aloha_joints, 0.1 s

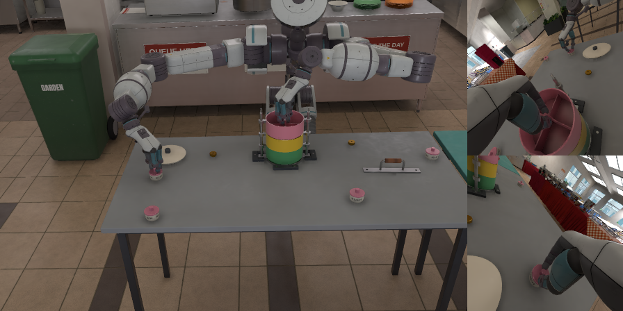R joints 123 72 -86 72 119 -64 -52, 794 -588 52, 3 4 -100, 71 70 5, 5, tips 21 39 153, 24 75 155, 9 55 92. L joints 133 33 -81 119 73 -72 48, 653 -79 174, 2 0 -100, -75 66 -2, 0, tips 22 -46 153, 25 -73 155, 9 -56 79. Torso joints 282. Camera 2251 -185 1001, -85 -6 -53, -4 100 -4
[2.317, 0.584, -1.413, 2.075, 1.276, -1.262, 0.831, 0.00, 0.022, -0.046, 0.153, 0.025, -0.073, 0.155, 0.009, -0.056, 0.079, 2.155, 1.263, -1.509, 1.264, 2.080, -1.114, -0.901, 0.04, 0.021, 0.039, 0.153, 0.024, 0.075, 0.155, 0.009, 0.055, 0.092, 0.282]

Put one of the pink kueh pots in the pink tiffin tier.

[2.317, 0.586, -1.428, 2.077, 1.266, -1.248, 0.836, 0.00, 0.023, -0.055, 0.150, 0.026, -0.064, 0.152, 0.009, -0.056, 0.079, 2.152, 1.263, -1.510, 1.264, 2.081, -1.111, -0.904, 0.01, 0.021, 0.042, 0.153, 0.025, 0.071, 0.155, 0.009, 0.055, 0.093, 0.283]
